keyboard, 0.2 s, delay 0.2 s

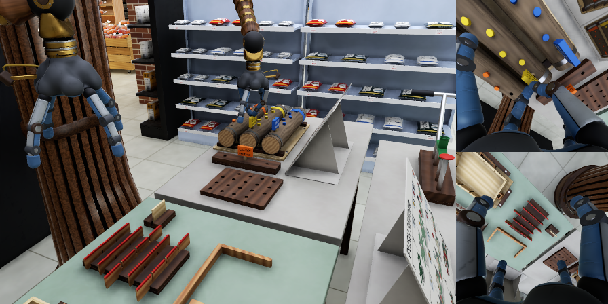R -327 282 706, 0 100 0, 48 0 87, 195, tips 0 -110 179, 109 0 179, 0 109 179, -109 0 179. L 93 453 1400, 0 100 0, 90 0 -43, 0, tips 0 6 178, 131 0 168, 1 -8 179, -130 0 168. Base. Camera 621, -1 41 91, 100 2 0

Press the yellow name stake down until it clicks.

L> d1 r7 index -4 0 2 ring 4 0 2
